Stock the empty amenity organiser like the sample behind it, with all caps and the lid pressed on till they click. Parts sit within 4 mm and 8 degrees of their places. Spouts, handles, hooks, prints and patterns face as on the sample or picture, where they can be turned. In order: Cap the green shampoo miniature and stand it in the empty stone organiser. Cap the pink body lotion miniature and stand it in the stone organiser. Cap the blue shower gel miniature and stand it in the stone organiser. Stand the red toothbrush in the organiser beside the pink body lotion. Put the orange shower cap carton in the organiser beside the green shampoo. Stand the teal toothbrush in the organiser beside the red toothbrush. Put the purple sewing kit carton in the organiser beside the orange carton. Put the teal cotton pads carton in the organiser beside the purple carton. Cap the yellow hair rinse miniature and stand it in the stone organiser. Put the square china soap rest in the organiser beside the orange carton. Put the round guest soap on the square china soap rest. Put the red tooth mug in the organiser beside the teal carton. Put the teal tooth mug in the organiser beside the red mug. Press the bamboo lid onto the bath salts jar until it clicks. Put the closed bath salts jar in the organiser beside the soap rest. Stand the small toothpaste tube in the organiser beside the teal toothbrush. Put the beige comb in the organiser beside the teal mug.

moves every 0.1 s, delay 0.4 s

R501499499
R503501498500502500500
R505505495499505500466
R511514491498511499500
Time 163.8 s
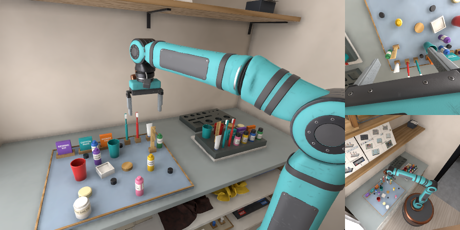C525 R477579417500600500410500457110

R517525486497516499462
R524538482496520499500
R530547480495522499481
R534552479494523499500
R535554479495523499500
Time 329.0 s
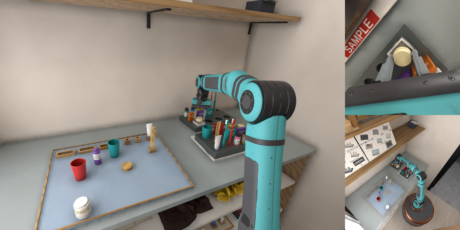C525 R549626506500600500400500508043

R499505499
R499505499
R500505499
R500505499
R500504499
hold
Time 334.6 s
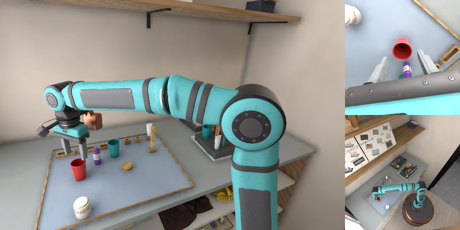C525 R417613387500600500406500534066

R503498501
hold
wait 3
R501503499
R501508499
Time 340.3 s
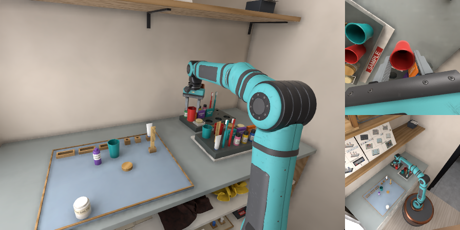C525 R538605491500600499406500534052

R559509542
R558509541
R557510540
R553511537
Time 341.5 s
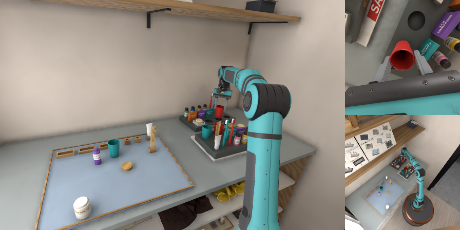C525 R585616527500600500406500534052

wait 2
R499498498
R498498498
hold
R498498498
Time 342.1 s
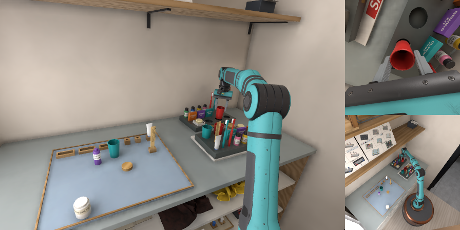C525 R585617527500600500406500534052

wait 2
R499499498
R499502499
R499504499
R500506499
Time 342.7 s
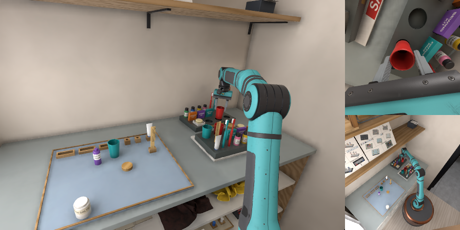C525 R585617527500600500406500534052

R500506499
R500506499
R499505499
R499505499
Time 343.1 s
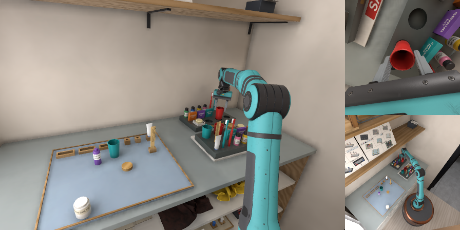C525 R585618527500600500406500534052

R499505499
R500505499
R500505499
hold
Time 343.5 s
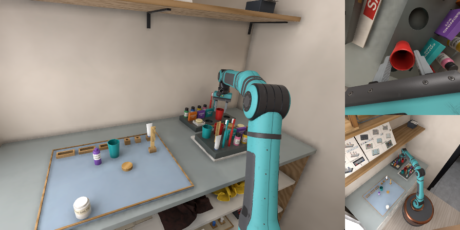C525 R585620527500600500406500534052

R499502498
R499500498
hold
hold
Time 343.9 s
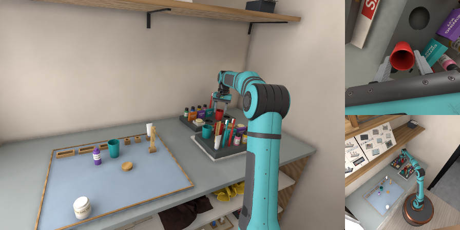C525 R585623527500600500406500534052

R500498499
hold
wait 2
R499499499500500500510
R499499499500500500509
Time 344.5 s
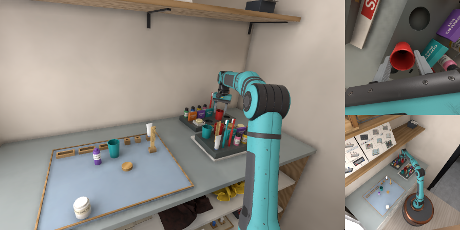C525 R585623527501600500406501534052

hold
hold
R500497498
R500491498
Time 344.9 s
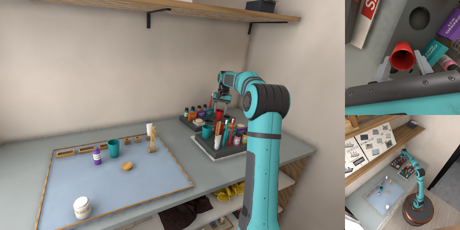C525 R585623527500600500406500534062

R499483498
R494471495
R486463490
R471463480
R457469470
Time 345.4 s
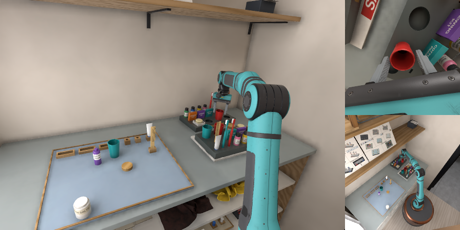C525 R585622527500600500406500534061

R445479462
R440488458
R438493457
R437496457
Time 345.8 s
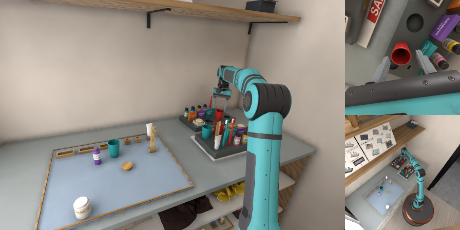C525 R580611523500600500406500534061

R437497458
R437498458
R437497458
R437497458
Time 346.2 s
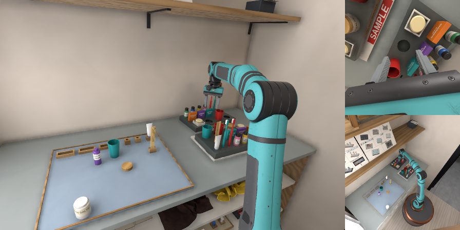C525 R561608510501600500406501534061

R437497457
R437498457
R437498458
R437498458
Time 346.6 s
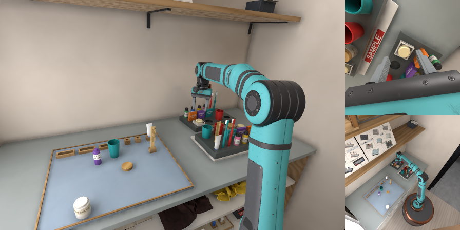C525 R541607496501600500406501534061

R437498458
R438498458500500501506
R438498457
R438498457
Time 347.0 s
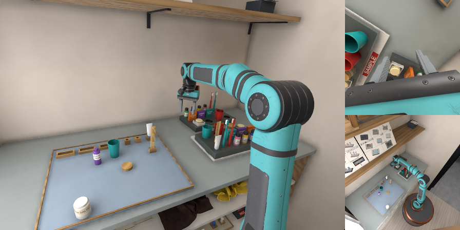C525 R521607482501600500406501534061

R438499457
R438499457
R438499457
R438499457
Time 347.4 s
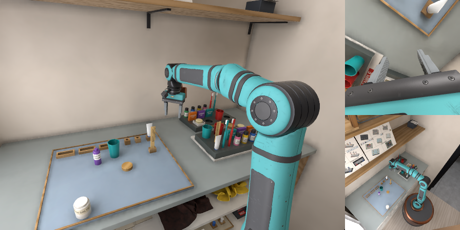C525 R501606468501600500406501534067

R439499457
R439500457
R439500456
R439501456
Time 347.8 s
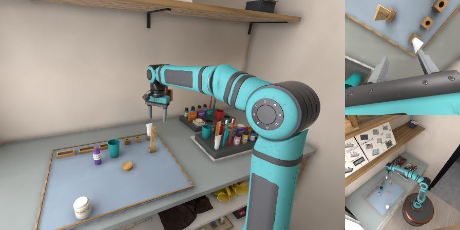C525 R481607454501600500406501534067

R442503457
R445504460
R453506466
R462508472
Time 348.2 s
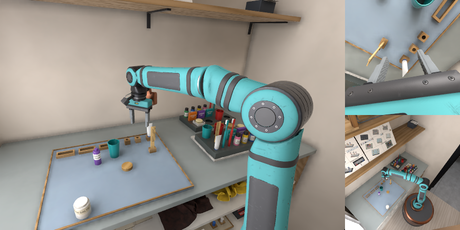C525 R462607440501600500406500534067

R476510482
R487511490
hold
R499503498
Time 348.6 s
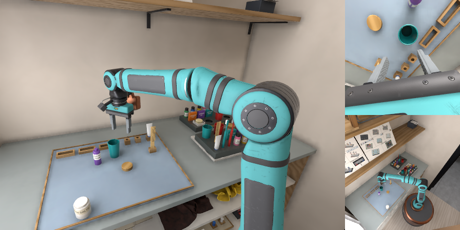C525 R444609427501600500406500534067

hold
hold
hold
hold
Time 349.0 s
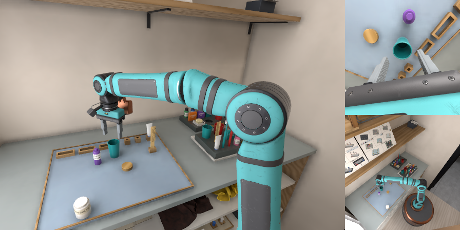C525 R439612423500600500406500534067

hold
R502499500
R503499501
hold
R503498500
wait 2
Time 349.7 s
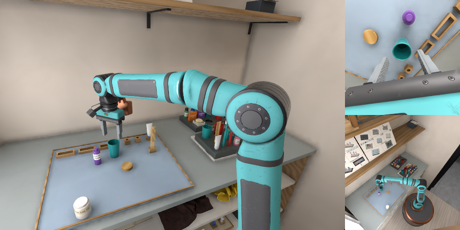C525 R439612423500600500406500534067

R502503500
R502508500
R502516500
R502522499
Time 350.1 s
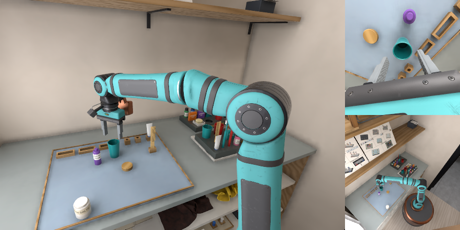C525 R440612423500600500406500534067

R501523499
R501520499
R501515499
R501510499
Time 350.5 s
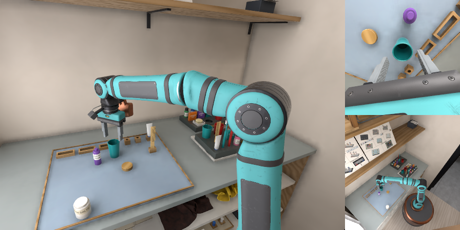C525 R440617424500600500406500534067

R501505500
hold
hold
R502499499500500500481
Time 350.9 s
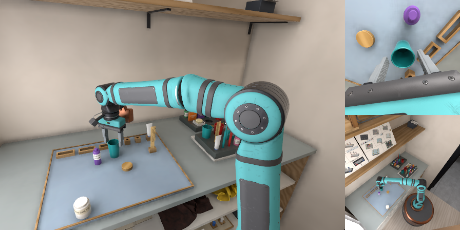C525 R440623423500600500406500534067

hold
hold
hold
R501498500
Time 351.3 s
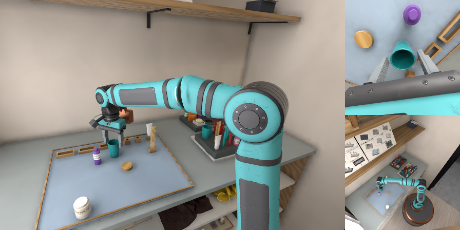C525 R440623424500600500406500534066

R502492500
R504485502
R515477509
R527473517
R542473527
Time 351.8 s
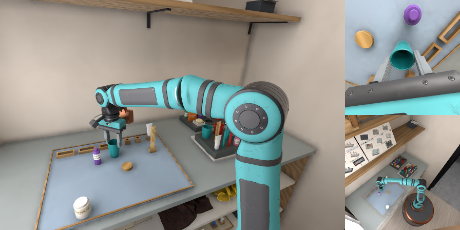C525 R440623423500600500406500534051

R551476533
R557480537
R559483538
R561484538
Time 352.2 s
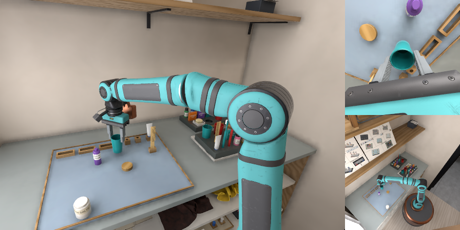C525 R447616428500600500406500534051

R561486538
R561487538
R561487538
R562487538
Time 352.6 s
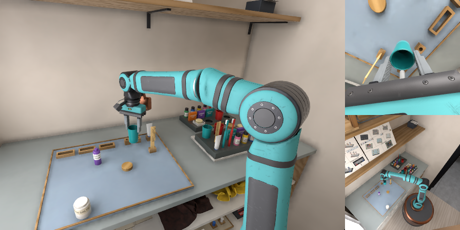C525 R462611439500600499406500534051

R562488537
R563489537
R562489536
R563489536
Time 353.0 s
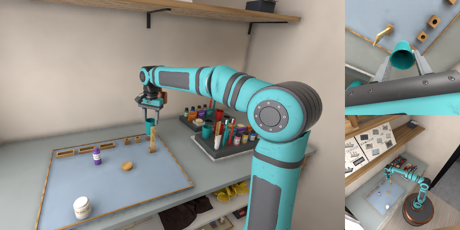C525 R484606454500600499406500534051

R562490536
R563490536
R562491537
R562490537
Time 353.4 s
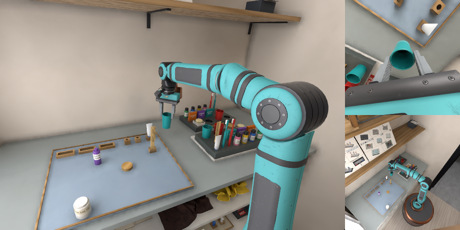C525 R501603464500600500406500534051

R562491537
R561492538
R561493539
R560492540
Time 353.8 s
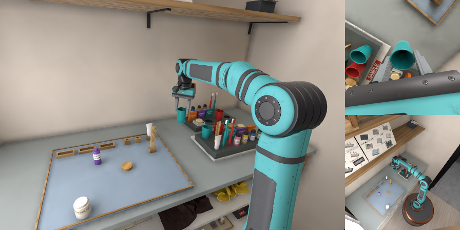C525 R523600478500600500406500534051

R560493540
R559493540
R559493540
R558493541
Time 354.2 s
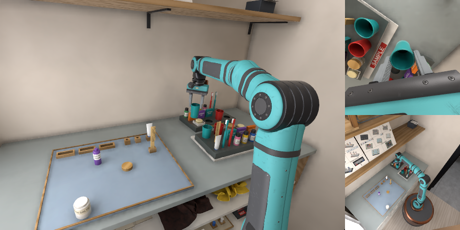C525 R543598491500600500406500534051

R558493541
R558493541
R558493541
R558495541
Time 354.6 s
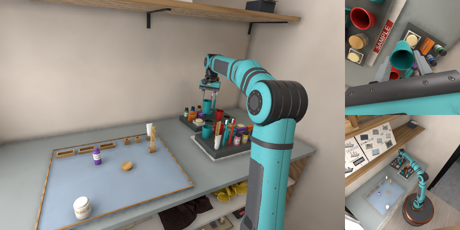C525 R559596504500600500406500534051

R557499541
R555508540
R551520537
R542534530
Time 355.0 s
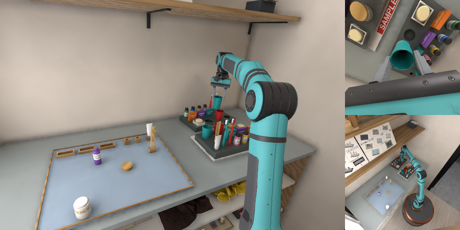C525 R578594518500600500406500534051

R531543522
R518544513
R510539507
R504530502
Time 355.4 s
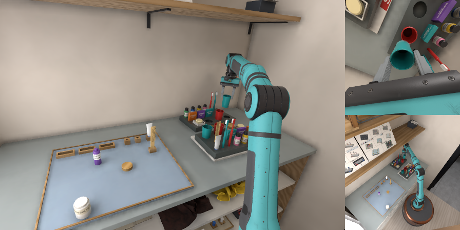C525 R597600533500600500406500534051

R501521500
R500511499
hold
hold
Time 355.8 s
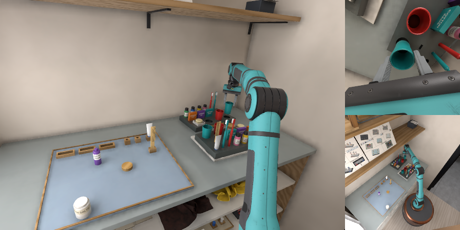C525 R602613537500600500406500534051

hold
hold
hold
R498498498
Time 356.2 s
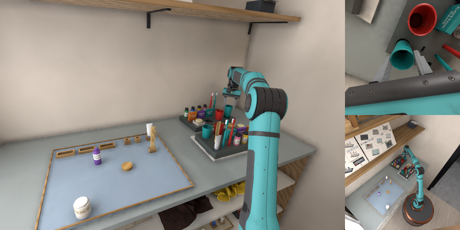C525 R602617537500600500406500534051

R497498498
hold
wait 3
R500500498
R500503498
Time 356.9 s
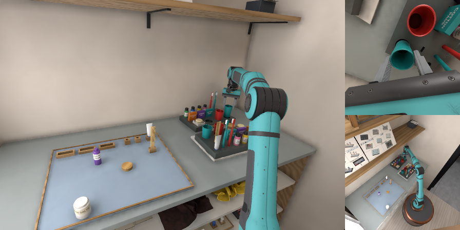C525 R601617536500600500406500534051

R500505498
R500506498
R500506499
R500505499
R500505499
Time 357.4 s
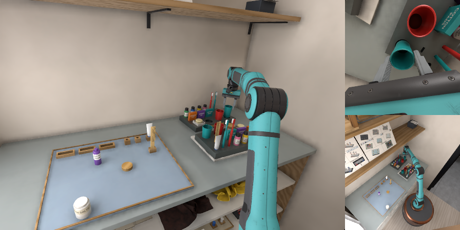C525 R602617536500600500406500534051

R500504499
R499504499
R499504499
R499504498
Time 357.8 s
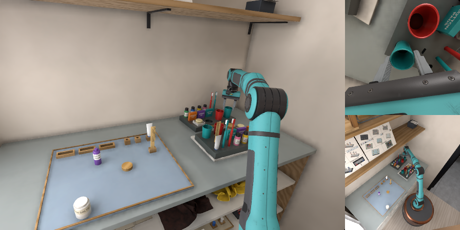C525 R602620536500600500406500534051

hold
hold
R500500499
hold
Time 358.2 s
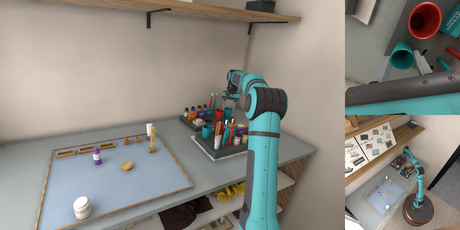C525 R602622536500600500406500534051

hold
R499498499
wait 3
R500498498500500500510
hold
hold
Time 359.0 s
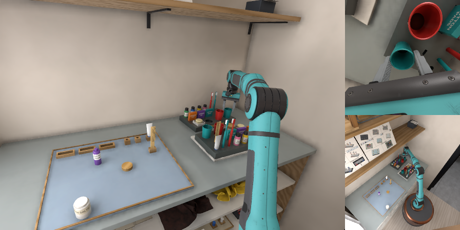C525 R602622536500600500406500534051

hold
R499497499
R499491499
R498483498
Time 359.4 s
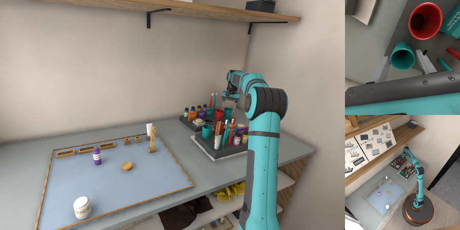C525 R602622536500600499406500534061

R494473492
R486469483
R473471469
R462478457
R454486448
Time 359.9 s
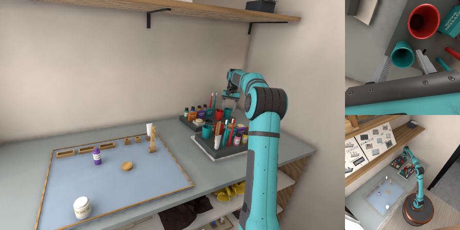C525 R601618536500600499406500534061

R451492444
R451496443
R450498443
R450499443
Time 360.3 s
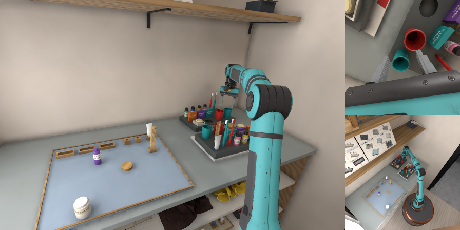C525 R593611526500600500406500534061

R450500443
R450500443
R451500443
R451500442
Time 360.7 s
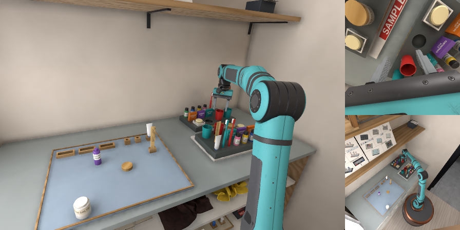C525 R576610506501600500406501534061

R451500442
R450500443
R450500444
R449500444
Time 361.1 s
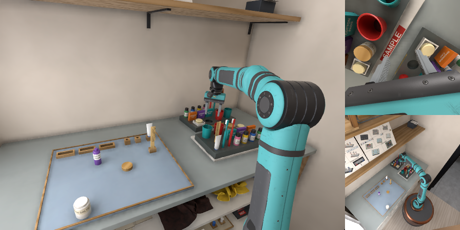C525 R560611487501600500406501534061

R449500444
R448500445
R448500446
R447499447
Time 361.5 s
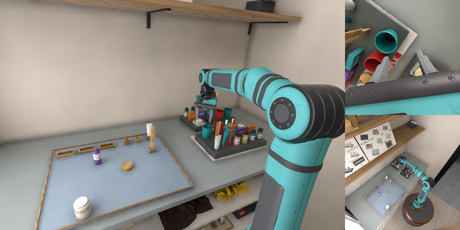C525 R544611469501600500406501534061

R446499448
R445499449
R443499450
R442499452
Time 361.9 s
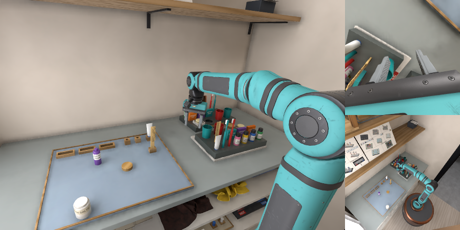C525 R530612453501600500406501534061

R440499454
R439500457
R438500458
R436500460
